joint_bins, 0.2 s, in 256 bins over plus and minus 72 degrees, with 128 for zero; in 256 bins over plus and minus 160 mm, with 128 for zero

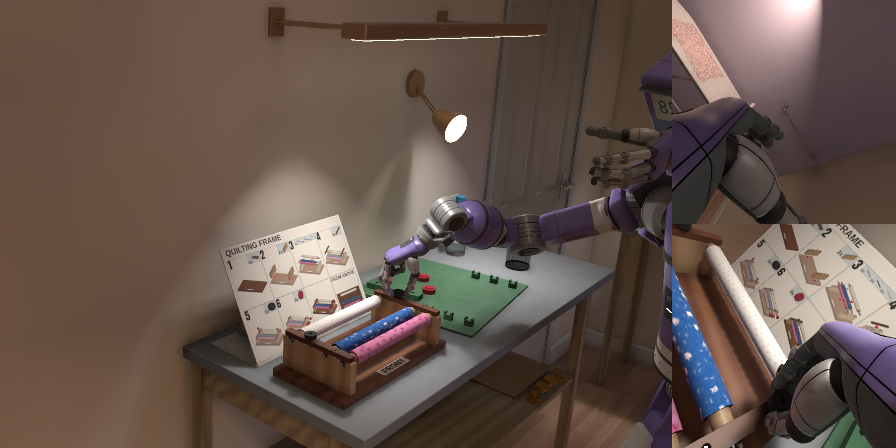R joints 68 32 -41 85 32 -83 40, 609 -213 123, 0 1 -100, 99 -16 0, 22, tips 16 27 124, 24 64 126, 7 64 126, -10 43 56. L joints 34 123 24 132 -112 69 1, 407 301 590, 96 -27 0, -26 -93 28, 96, tips 15 12 123, 21 -106 124, 4 -106 125, -13 -107 122. Torso joints 516. Base. Camera 917 1402 805, -9 -95 -30, -100 8 4

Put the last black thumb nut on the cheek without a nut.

131 117 127 121 108 107 161 51 128 128 128 128 128 128 128 127 128 128 128 128 128 128 128 128 128 128 128 255 128 128 128 128 128 128 128 128 128 128 128 128 128 128 128 128
